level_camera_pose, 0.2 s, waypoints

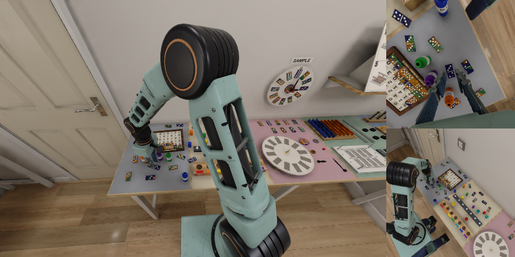R -203 593 345, 0 100 -1, -22 -1 -98, 30. Base. Head -3 45. Camera 1500, 0 71 71, 100 0 0
R449648336500600499478499402030 B500500500 E500500

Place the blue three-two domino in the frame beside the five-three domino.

R449652337500600499479499402030
